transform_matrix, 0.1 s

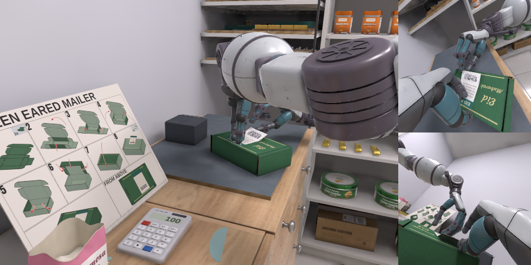R 739 -169 108, 61 62 -49, 39 30 87, 7, tips 22 39 154, 24 77 155, 9 54 93. L 760 -51 99, -6 18 -98, -31 93 19, 37, tips 22 -29 153, 30 -86 155, 6 -87 154. Base. Camera 466 859 422, 40 -86 -31, -90 -43 1
right matrix: -0.689 0.388 0.612 0.739 0.722 0.300 0.624 -0.169 0.059 0.872 -0.487 0.108; gripper: 0.007; thumb: 0.022 0.039 0.154; index: 0.024 0.077 0.155; middle: 0.009 0.054 0.093
left matrix: -0.950 -0.306 -0.060 0.760 -0.312 0.932 0.185 -0.051 0.000 0.195 -0.981 0.099; gripper: 0.037; thumb: 0.022 -0.029 0.153; index: 0.030 -0.086 0.155; middle: 0.006 -0.087 0.154
base: 0.000 0.000 0.000

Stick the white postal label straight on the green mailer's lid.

right matrix: -0.689 0.388 0.612 0.738 0.722 0.299 0.624 -0.173 0.059 0.872 -0.486 0.107; thumb: 0.023 0.039 0.154; middle: 0.009 0.055 0.093
left matrix: -0.950 -0.306 -0.061 0.760 -0.312 0.930 0.193 -0.051 -0.002 0.203 -0.979 0.094; gripper: 0.042; index: 0.030 -0.096 0.156; middle: 0.006 -0.087 0.155
